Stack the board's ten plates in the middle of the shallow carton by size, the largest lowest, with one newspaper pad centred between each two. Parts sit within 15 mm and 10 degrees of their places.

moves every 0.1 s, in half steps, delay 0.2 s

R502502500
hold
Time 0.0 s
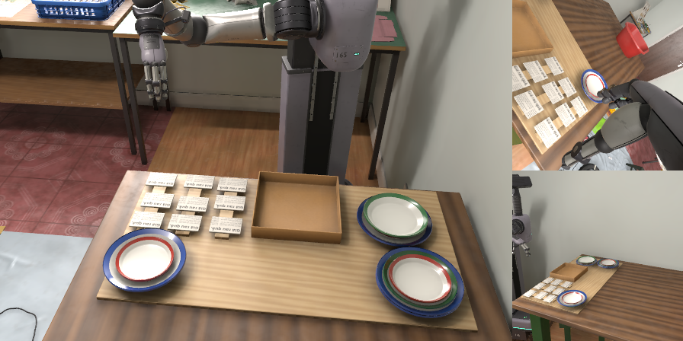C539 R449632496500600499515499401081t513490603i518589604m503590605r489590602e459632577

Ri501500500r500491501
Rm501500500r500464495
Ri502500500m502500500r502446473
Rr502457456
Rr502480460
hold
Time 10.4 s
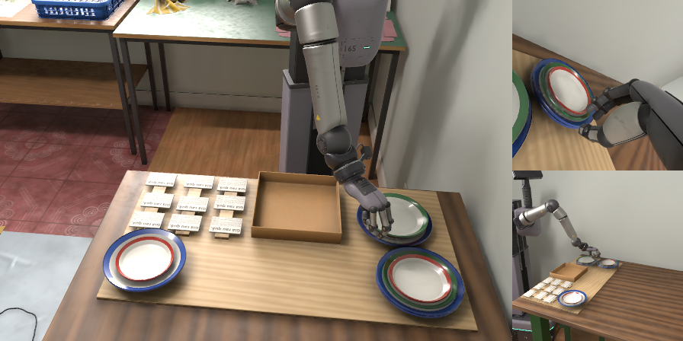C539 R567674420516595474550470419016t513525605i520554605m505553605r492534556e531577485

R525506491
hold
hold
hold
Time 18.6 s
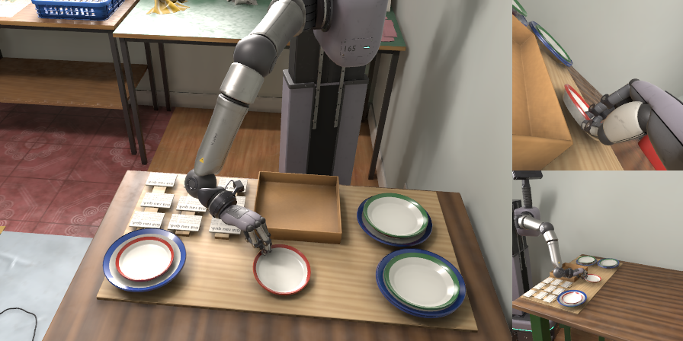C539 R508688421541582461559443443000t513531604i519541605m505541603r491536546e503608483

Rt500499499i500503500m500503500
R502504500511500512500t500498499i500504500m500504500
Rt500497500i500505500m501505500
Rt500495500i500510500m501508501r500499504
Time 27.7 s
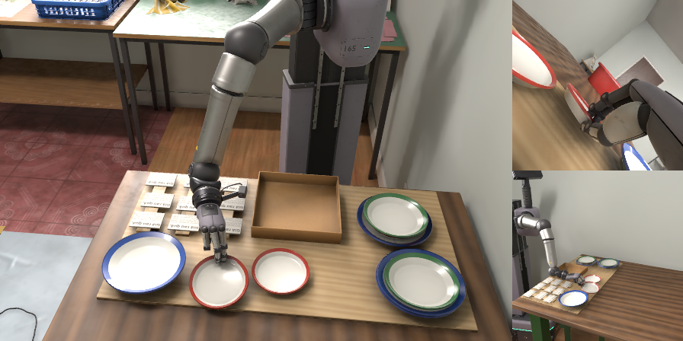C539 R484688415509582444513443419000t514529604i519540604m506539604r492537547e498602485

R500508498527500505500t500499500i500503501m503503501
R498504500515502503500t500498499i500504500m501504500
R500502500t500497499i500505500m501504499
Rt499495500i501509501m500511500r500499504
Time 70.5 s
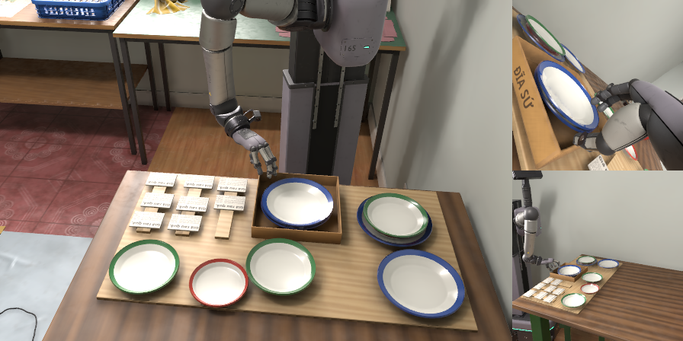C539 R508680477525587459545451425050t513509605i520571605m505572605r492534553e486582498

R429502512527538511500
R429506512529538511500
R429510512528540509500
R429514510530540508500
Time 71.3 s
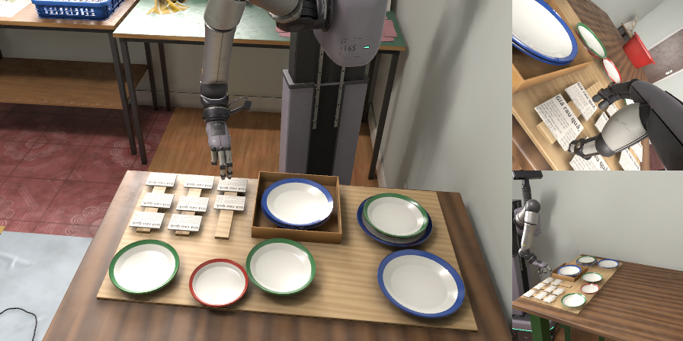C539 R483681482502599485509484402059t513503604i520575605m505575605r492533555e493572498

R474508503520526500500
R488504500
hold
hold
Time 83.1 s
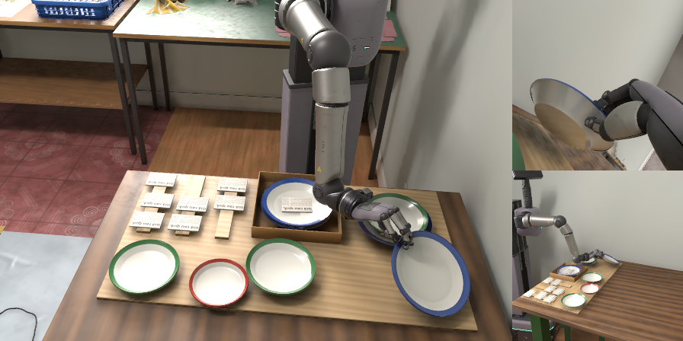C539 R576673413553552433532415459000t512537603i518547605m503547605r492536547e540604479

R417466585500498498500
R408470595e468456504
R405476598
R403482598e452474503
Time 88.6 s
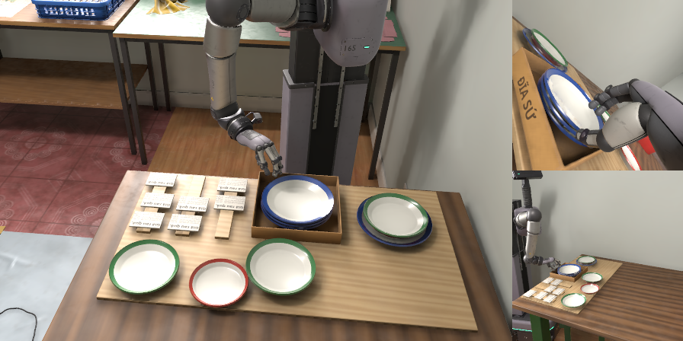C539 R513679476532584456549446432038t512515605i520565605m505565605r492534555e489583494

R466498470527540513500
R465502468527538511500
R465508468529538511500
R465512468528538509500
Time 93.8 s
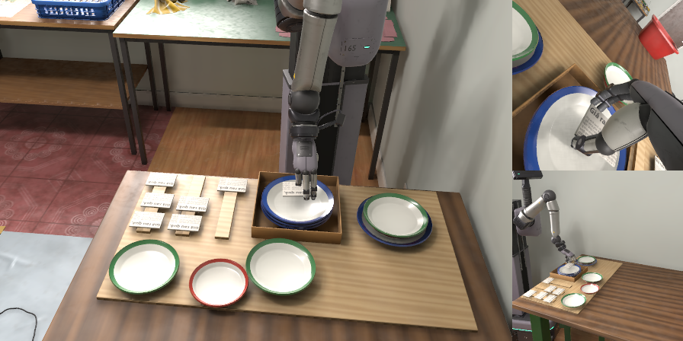C539 R534677459509600499490500401048t513508605i520568605m505569606r492535552e538562495

hold
R502526500
R502548502
R502558502
R500550502t501503500i500499500
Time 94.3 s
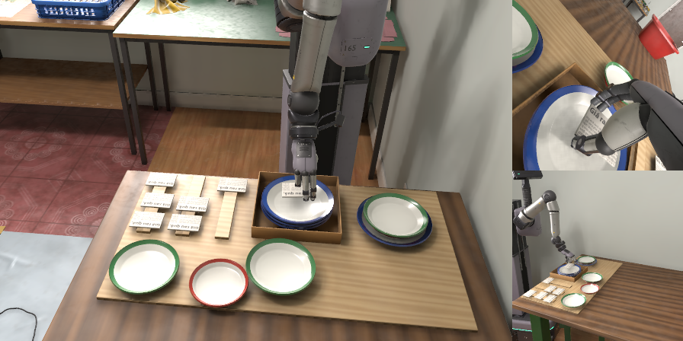C539 R534679458509600499490500401048t513508605i520568605m505569606r492535552e538562494

R500534500t500501500m500499500
Rt500499500i500501500m500501500
R502508500t500498500i500502500m500503500
Rt500498500i500503500
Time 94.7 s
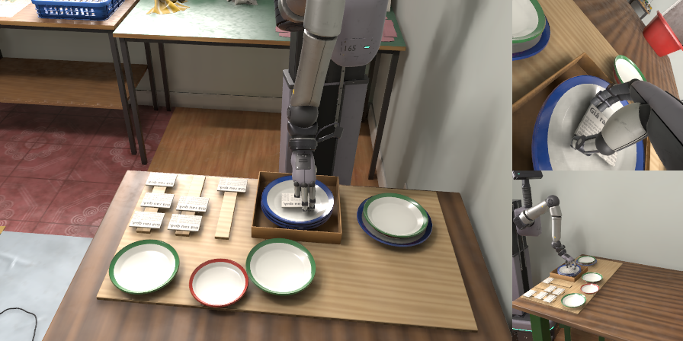C539 R534686459509600499490500401048t513508605i520568605m505569606r492535552e538570489

Rt500498500
Rt500499500m500502500
R500504500t500501500m500502500
Rt500501500
R500494500
R500478500m500502501
R504466501498494500500t500508500i500491500m500492500r500499504
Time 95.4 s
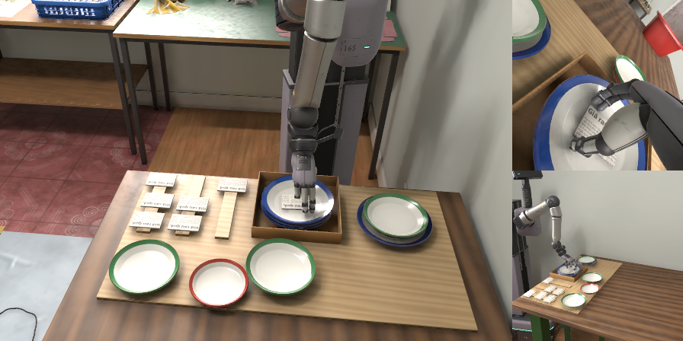C539 R534687459509600499490500401052t513506605i520571605m505571605r492535552e539571488

R513466502492480502500t500511500i500488500m500488500
R527472503486466503500t500511500i500488500m500488500
R541478500482458503500t500510500i500490500m500488500
R551480500480456504500t500509500i500495500m500494500e520496508
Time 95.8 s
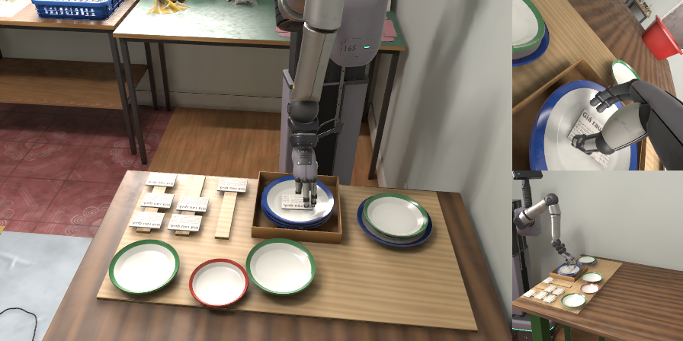C539 R535682459508600498493498400040t513512605i520564605m505566606r492534555e538567491

R557484501480456502500t500504500i500496500m500495500e523500506
R560488503482456499500t500502500i500499500
R560492503481456498500t500503499i500497500m500497499r500500499
R559496501481456498500i500499500m500499500r500500499
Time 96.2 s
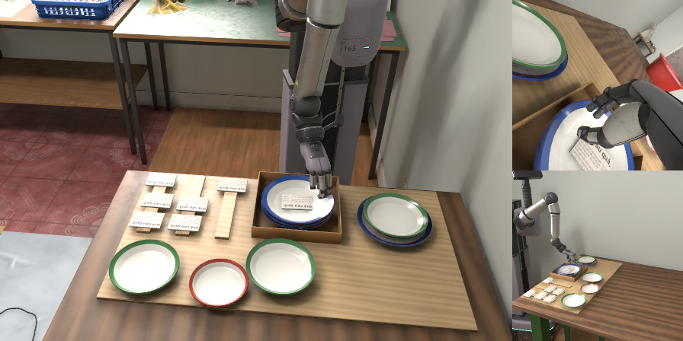C539 R542678458508599489518488402020t513522605i520555605m505555606r492534556e540565492

R559498501481456496500t500502500r500500499
R559500501483456495500r500500501
R559504501482456493500r500500501
R559506501482456491500
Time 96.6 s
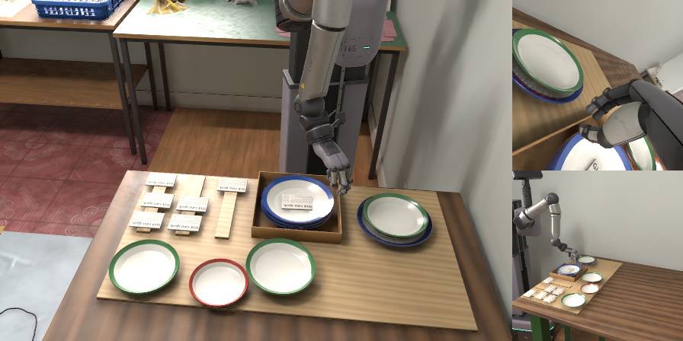C539 R552677458513597481542477412016t513525604i520553605m505554606r492534555e542567492

R559510501482456491500
R553510500484456491500
R542512498484456489500
R528510499488464490500
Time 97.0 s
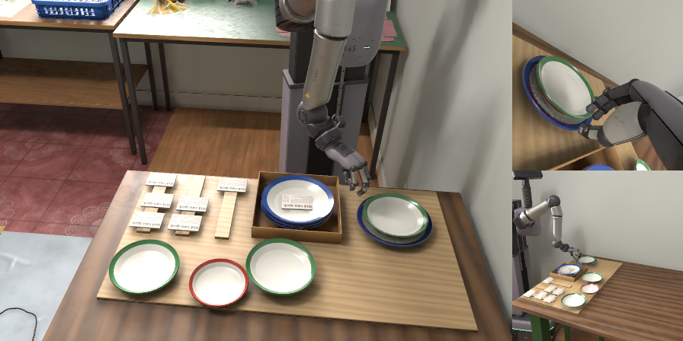C539 R563677458522594475561467428016t513525605i520553605m505554606r492534556e543571489

R514508499493476493500
R506504501
hold
hold
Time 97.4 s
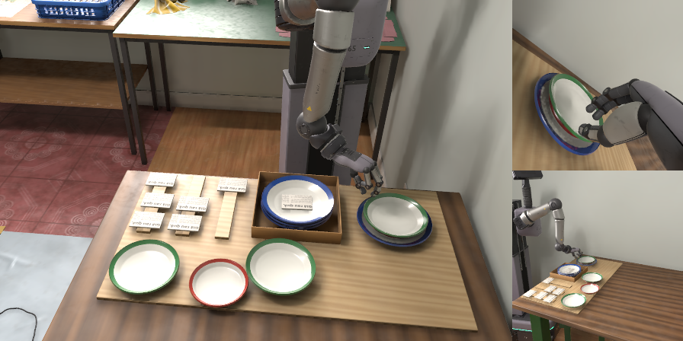C539 R569678458532591474573459446016t513525605i520553605m505554606r492534556e543576487

hold
R500524500
R500542500502500498500
R500552500
R504544497
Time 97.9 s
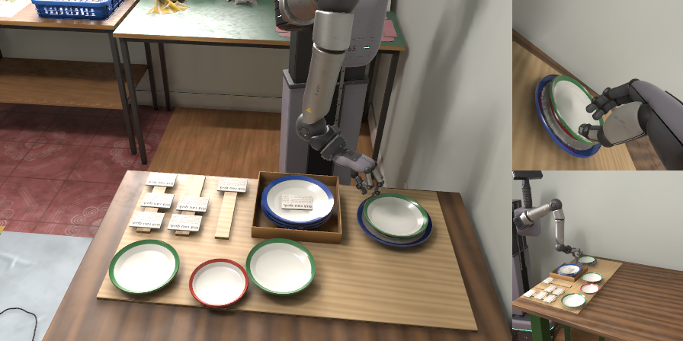C539 R569679458533591474574458447016t513525605i520553605m505554606r492534556e542577486

R509532494
R515522491t500505500i500495500m500495500
R516512489t500506500m500494500
R515506491t500505500i500494500m500494500
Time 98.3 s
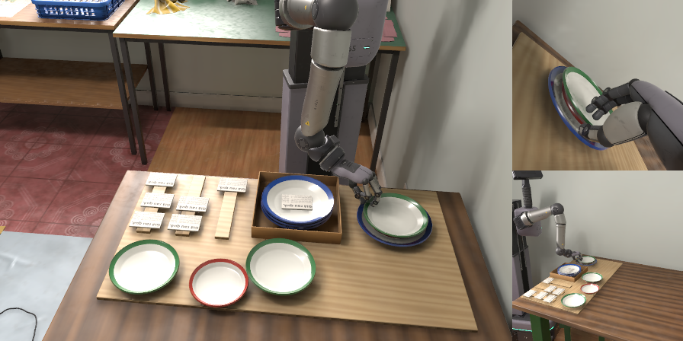C539 R569686457534591475573458447016t513525605i520553605m505554606r492534556e542584483

R509502494t500504500i500494500m500494500
Rt500500499i500494500m500494500
Rt500503499i499497500m500498499
R502502500t501512496i499497498m500497497r500500499
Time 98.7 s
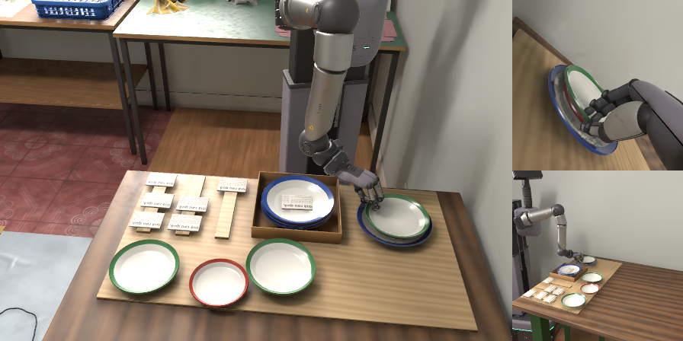C539 R571688456534591475573458447005t513529605i520547606m505547606r492534556e543585483

Rt501520493i498494497m500494496r500500497
Rt502523491i498492496m499492495
Rt502520492m499491495
Ri498491496m499490495r500500498
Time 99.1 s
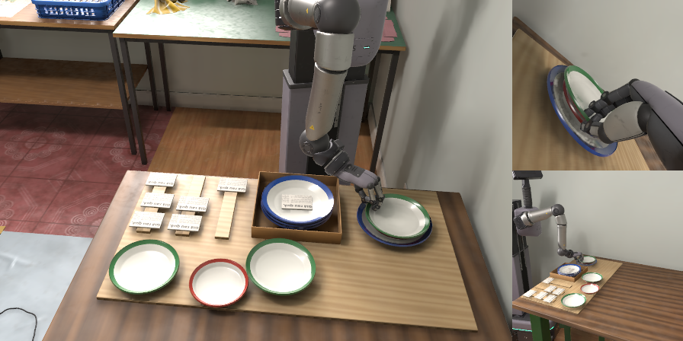C539 R572687455534591475573458447002t513531604i520546605m505546605r492534555e543585483

Rr500500498
Rr500500498
hold
Rr500500498
R500500500497502493500
R500494500486500480500
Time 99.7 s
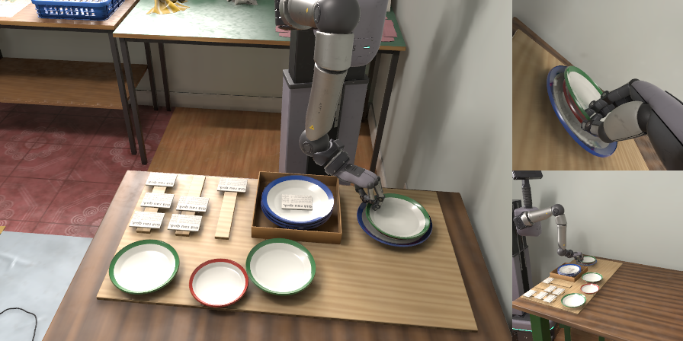C539 R572687455534590475573457447001t513532604i520545605m505546605r492534551e543585483

R500486500478500470500r500501498
R500476500472500463500
R502468500472500461500
R506460497470500459500
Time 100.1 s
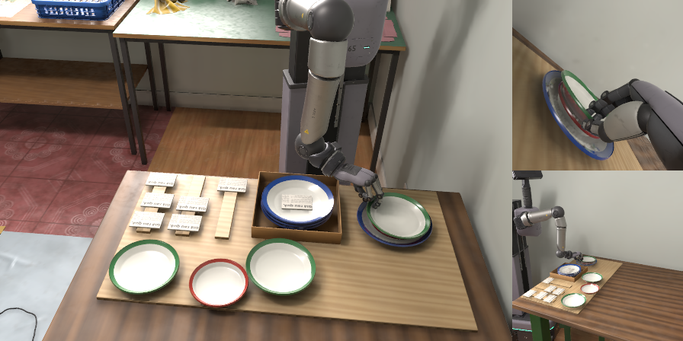C539 R572685455544584468567445451000t513533604i520545605m505545605r492534548e540588481

R507454497472500463500r500501499
R506448497475500468500
R508448488483506477500t501515494i497490496e488496500
R515456471489514486500e496484503
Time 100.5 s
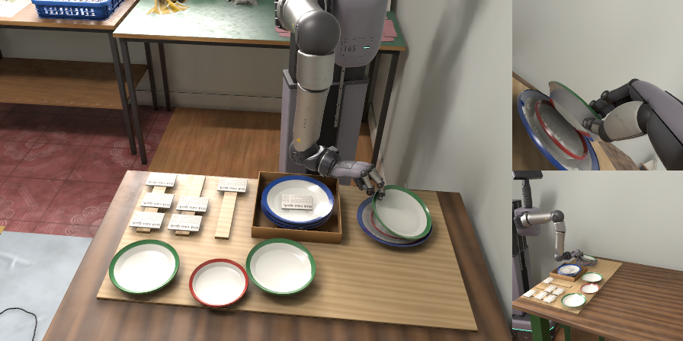C539 R573678454561565455553424461000t513535603i520546605m505545606r492535547e534594479

R526468444495524493500i498489495m499488493r500501500e503482504
R537478417498528498500e511488504
R541488396500530500500
R545496385500530500500
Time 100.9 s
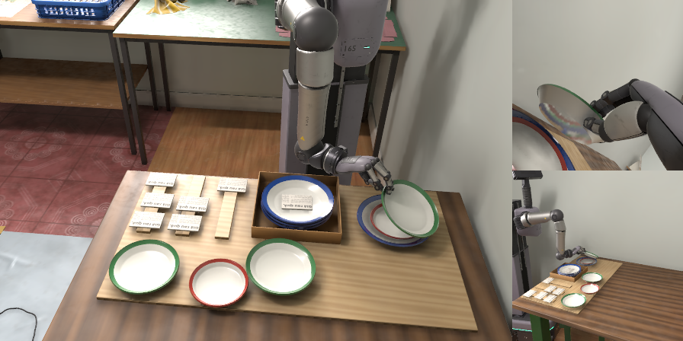C539 R576671448562558446543418462000t513535603i520546605m506546606r492536547e533592480

R547504383500526500500
R546512381
R540518392
R532520412
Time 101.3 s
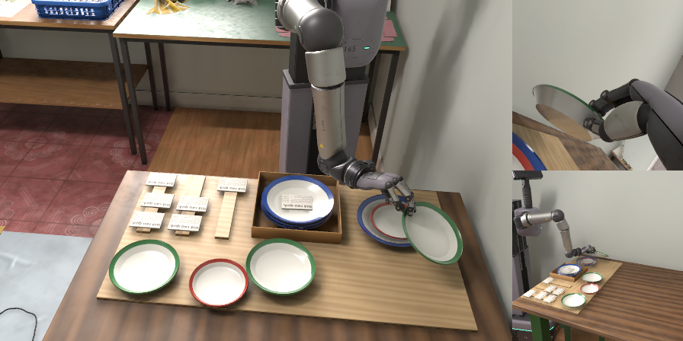C539 R583670429552558437537418456000t513535603i521545605m507547606r492537547e535593480

R521516441t503514494i497491496m497487492
R512510469
hold
Ri497490496m503489494
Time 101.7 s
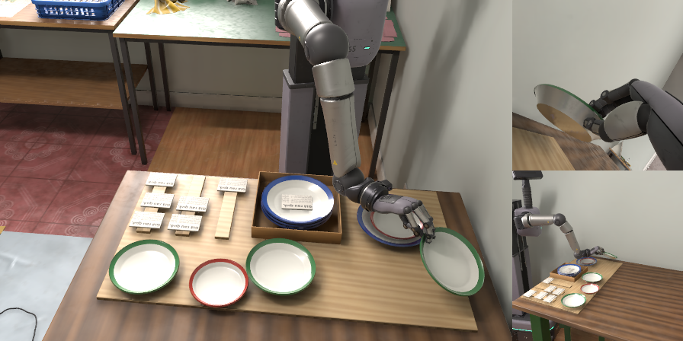C539 R588673415551558436536418455000t512535603i520546605m503547606r492537547e539600479

hold
hold
R498518502t501514495i498488495
R498532502498500498500
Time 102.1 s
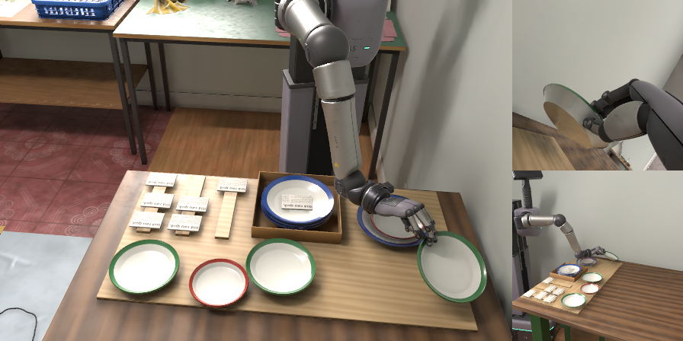C539 R588673414551558436536418455000t513535603i519547606m505545606r492537547e539602479

R498544500
R498546500500500500500
R497548505512500508500
R495548507522500518500
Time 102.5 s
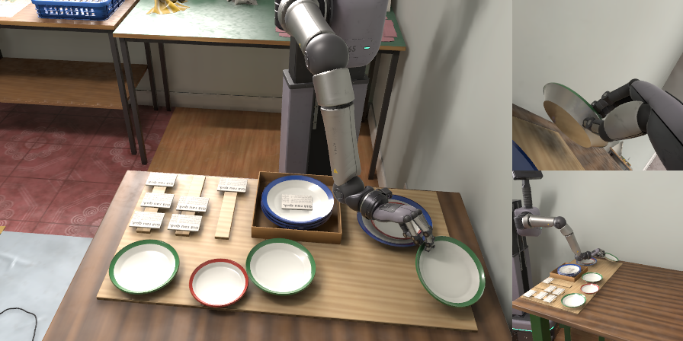C539 R588678414551557436536418455000t513535604i518547606m506545606r492537547e539606479

R496542509531500525500
R495534507534500528500
R497528505534500528500
R498526502534500530500t501512495i499493497m499492495
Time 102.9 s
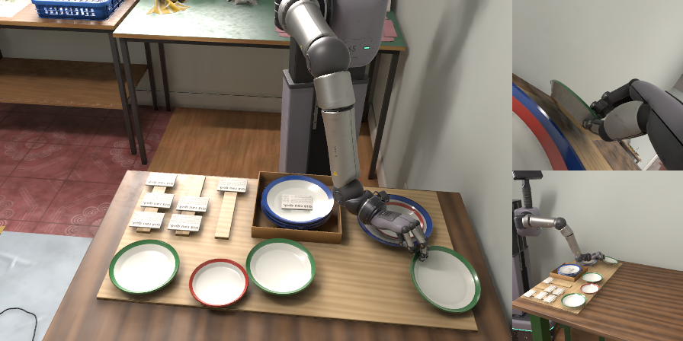C539 R587686415545569444543428446000t513534604i518545605m506545605r492537547e540608479

R500522502536500530500t500505499i500498500m500498499
R500518500534500528500t500500499i500502500m500501500
R500512500524502520500t500499499i500503500m500503500
Rt500499499i500504500m500504500
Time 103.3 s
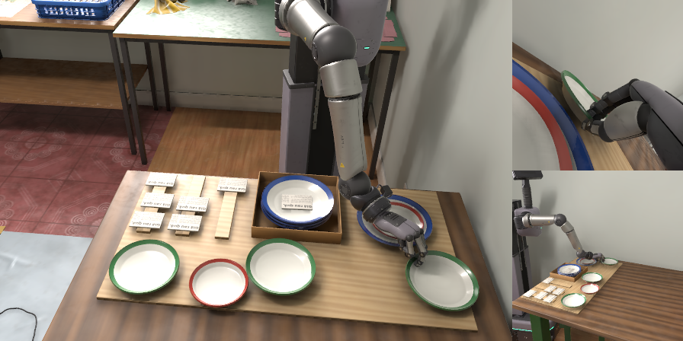C539 R587690415533586460554448433001t513531605i518545605m506545605r492537547e543602480

Rt500498499i500505500m500505500
Rt500495500i501506500m500507500r500498504
Rt500494500r500497505
Rr500498506
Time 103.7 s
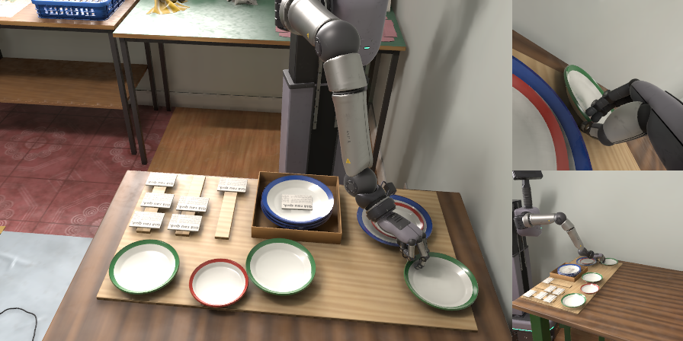C539 R586692416526591467556458429008t513529604i518550605m506550605r492537547e544599480

Rt500499500i501501500r500499505
hold
R495500505
R489494508r500500501
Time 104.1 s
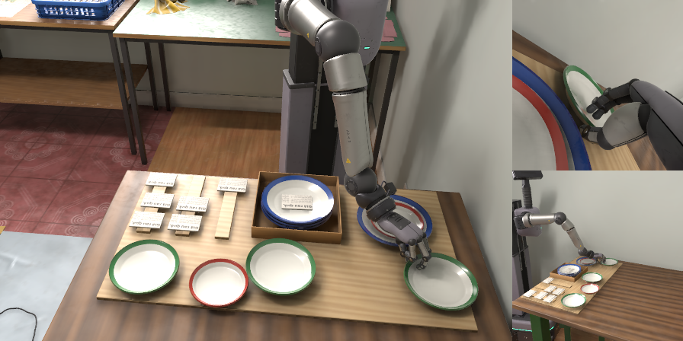C539 R586691416526591467556457429017t513524604i519553605m506554605r492534554e544599480

R487466509
R490438512500498500500
R491434526502494502500
R487450547505490503500
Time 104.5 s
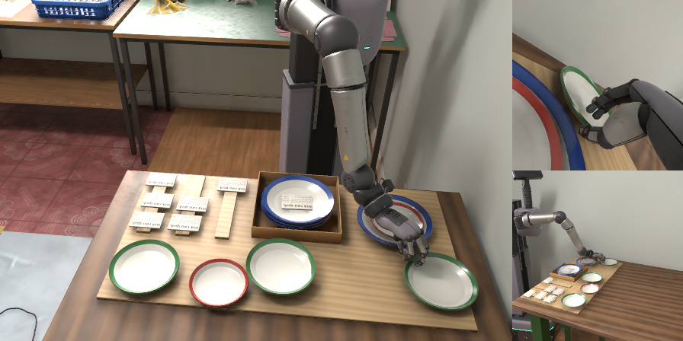C539 R585688416526590466556457429016t513525604i520553605m506554605r492534555e544597481

R478470578505486503500
R471478601505486503500
R468486618505484503500
R467492625505486505500
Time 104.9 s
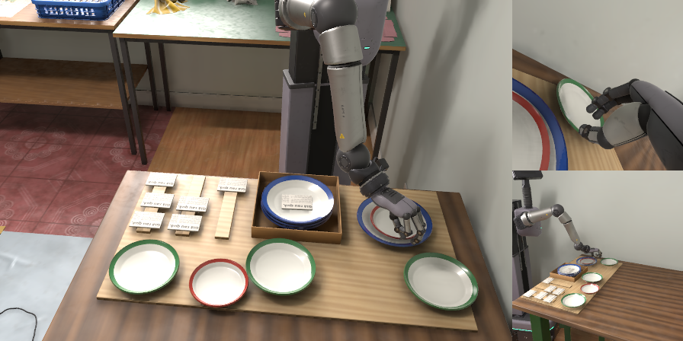C539 R582680425527591470561459432016t513525604i520553605m506554605r492534555e541585483

R465502625505490505500
R467508623505494505500
R471514605
R479514581505498503500
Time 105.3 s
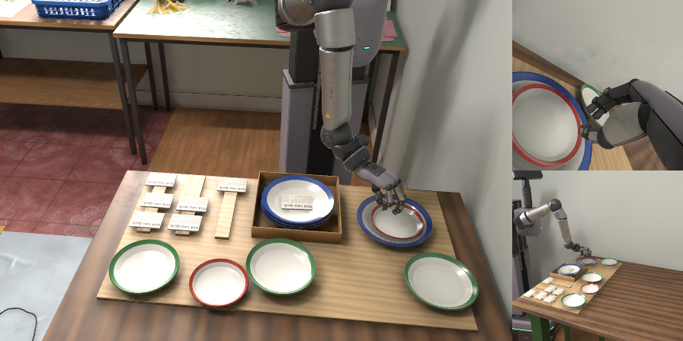C539 R577678446527593474566463435016t513525604i520553605m506554605r492534555e540576486

R487512549
hold
hold
hold
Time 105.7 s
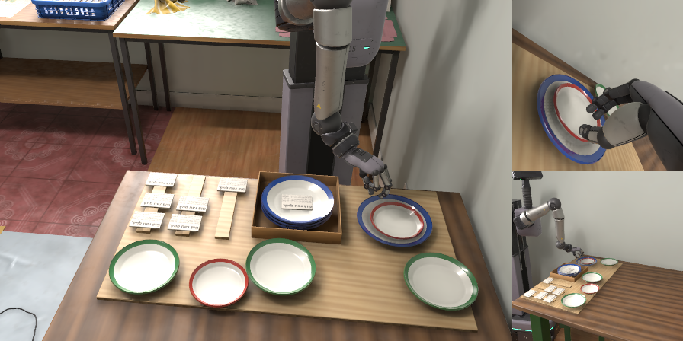C539 R573680459525594476568465435016t513525604i520553605m506554605r492534555e540574487

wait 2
R497524494
R494542491500500502500
R497550486
R505544485
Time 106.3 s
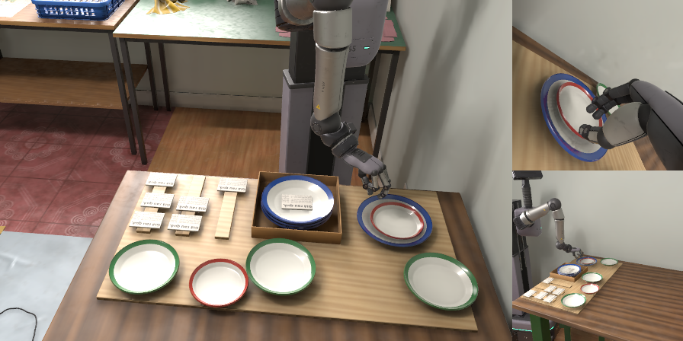C539 R573682459525594476568465435016t513525604i520553605m506554605r492534555e540575487

R513532485
R518524486
R518520486
R516518487t500503500i500497500m500496500
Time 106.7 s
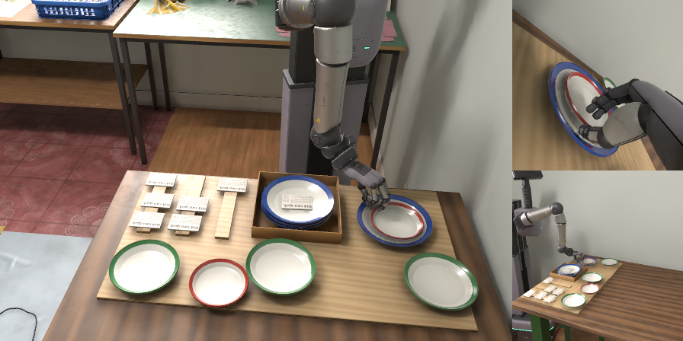C539 R574689456525594476568466435016t513525604i520553605m506554605r492534555e541582484

R512514489i500496500
R511510492t500498500m500496500
R507506495t500497500i500496500m500495500
Ri500496500
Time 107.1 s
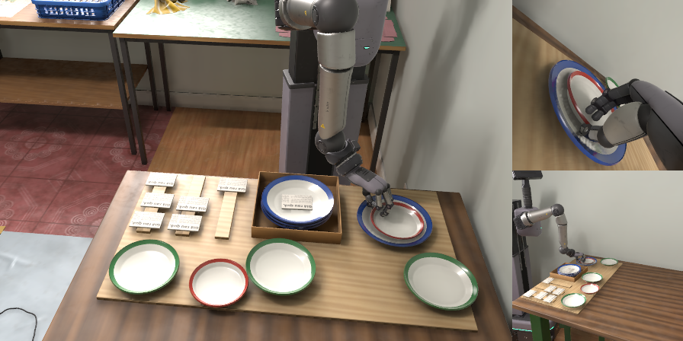C539 R576691454524594476568466435012t513526604i520550605m506551605r492534555e542585483

Ri500496500m500495500
Ri500496500m500495500
Ri500496500m500495500
Rt500501501i500500499m499500500
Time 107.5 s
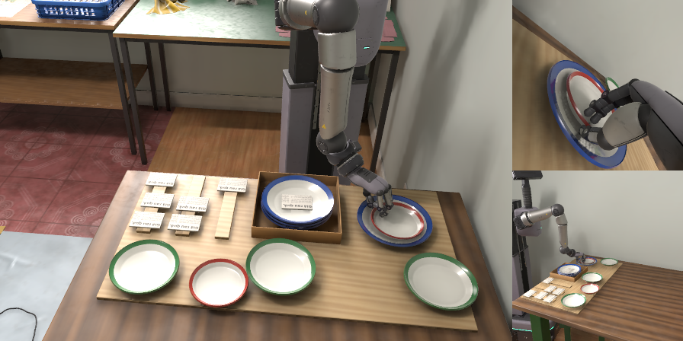C539 R576691454524594476568466435009t513524604i520546605m506546605r492534555e542585483

Rt501507499i499498499m499498498r500500499
Rt501514497i499496498m499496497r500500497
Rt502517494i498494497m500494496
Rm500495497
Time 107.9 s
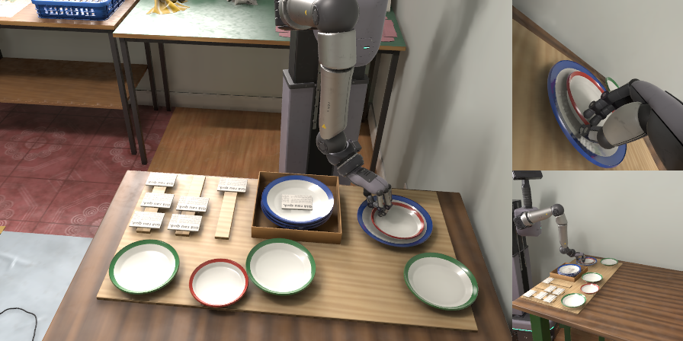C539 R576691454524594476568466435004t513526604i519543604m505542604r492534555e542585483

Rt501515495i499494498m500493498r500500498
Rt501514495m499494498r500500498
R500498500495500493500t501515495i499493498r500500498
R500492500484500483500r500500498
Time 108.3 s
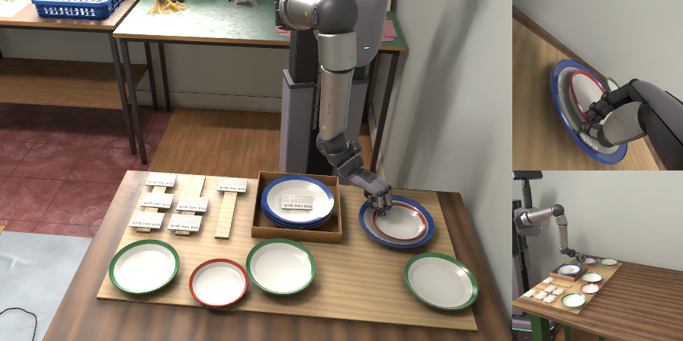C539 R577691453525594476568466435000t513529603i519542604m506540603r492534552e542585483

R500484500474500472500
R500476500467500466500r500500498
R502468500466500464500
R506462497466500464500
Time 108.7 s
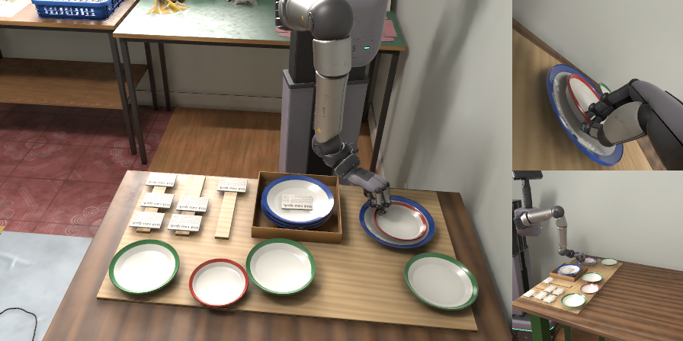C539 R577689453534588468564453439000t513529604i519541604m505540604r492534550e540588482

R504454497469500467500m500494497r500501499
R500446502475500474500
R494448499482508483500t501513495i498492496m499492495
R488456490490522492500
